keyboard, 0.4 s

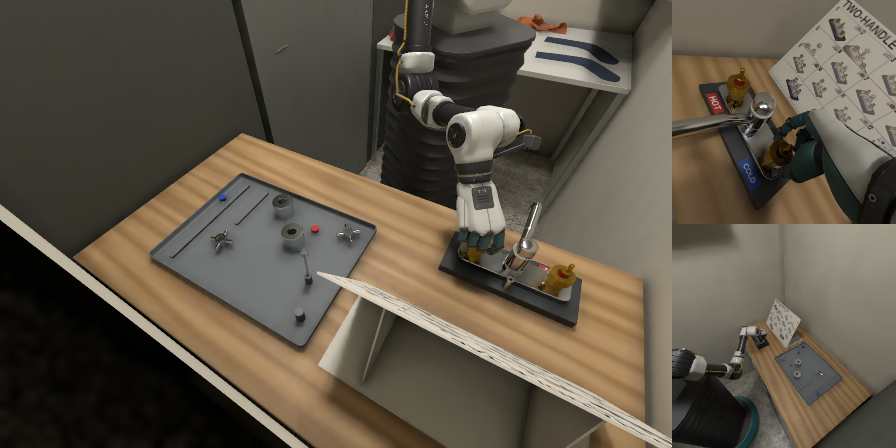R 272 513 374, 12 99 0, 4 0 -100, 16, tips 1 24 125, 29 66 126, 6 44 70, -10 40 63, -22 40 57. Base. Camera 589, -3 76 65, 100 4 0

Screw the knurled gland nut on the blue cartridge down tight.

> x9 thumb 8 0 -2 index -7 2 0
